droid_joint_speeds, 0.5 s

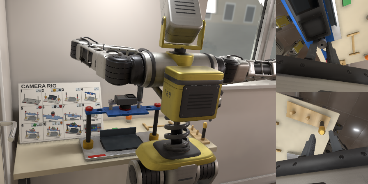R joints 99 90 -125 128 -107 70 101, 282 -359 148, 0 0 -100, -87 -50 0, 36. L joints 94 20 -94 114 -88 86 -28, 335 17 262, 0 0 -100, 85 -53 0, 24. Torso joints 477. Base. Camera -772 477 668, 88 -36 -30, -35 -93 8

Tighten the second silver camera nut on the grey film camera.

[0.00, 0.00, 0.00, 0.00, 0.00, 0.00, 0.00, 0.67, 0.00, 0.00, 0.00, 0.00, 0.00, 0.00, 1.59, 0.64, 0.000, 0.000, 0.000, 0.000]
